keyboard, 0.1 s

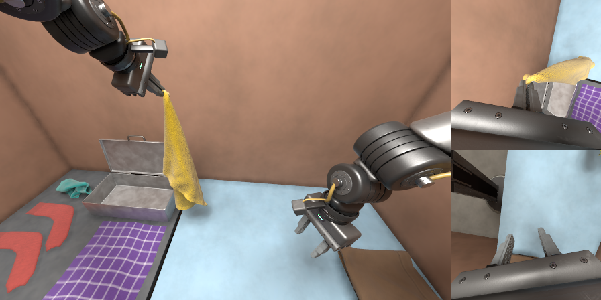R 210 427 211, -16 99 -2, -30 -3 95, 50. L -183 120 465, 17 68 71, -17 73 -66, 4. Base. Head 6 34. Camera 1641, 0 57 82, 100 0 0

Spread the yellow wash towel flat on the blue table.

R> f3 w4 j2 L> d2 f1 s1 k1 e2 z2
